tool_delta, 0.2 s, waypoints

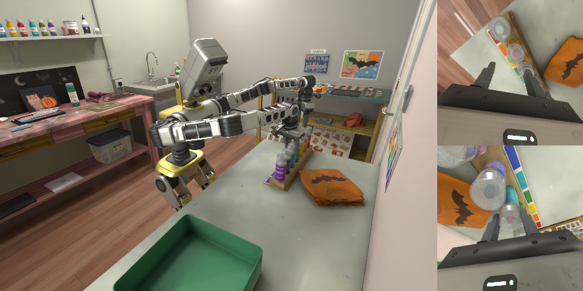R 326 494 930, 21 96 16, -63 1 78, 43. L 415 433 1087, 0 100 0, 15 0 -99, 61. Base. Camera 632, -2 45 89, 100 4 0

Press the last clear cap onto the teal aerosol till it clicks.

R501500502499501501493 L502501501500500500500 B500500500
